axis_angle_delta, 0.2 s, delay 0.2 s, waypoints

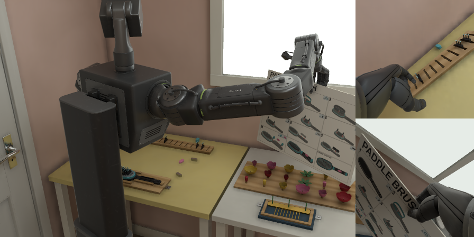R 558 -402 1283, 0 0 -100, 100 0 0, 0, tips 12 30 105, 16 42 105, 4 41 103, -11 38 102, -23 41 92. L 527 367 876, 1 -4 -100, -94 -34 1, 27, tips 12 -12 104, 12 -67 105, 5 -36 62, -8 -34 56, -18 -33 50. Base. Camera -708 -958 1758, 66 64 -40, 68 -73 -4

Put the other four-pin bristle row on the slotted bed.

right position: -0.1 -0.1 0.1; rotation: 0.52 0.85 0.00 0.5; thumb: 0.0 1.5 -0.6; index: 0.0 -1.0 -0.4; middle: 0.0 -0.1 -0.1; ring: 0.1 -0.2 -0.1; little: 0.0 0.0 0.0
left position: 6.0 2.0 -1.8; rotation: 0.97 -0.03 -0.24 1.9; gripper: 2.8; thumb: 0.0 0.0 0.0; index: 0.0 0.0 0.0; middle: 0.0 0.0 -0.2; ring: 0.0 0.0 0.0; little: 0.0 0.0 0.0
base: 0.0 0.0 0.0
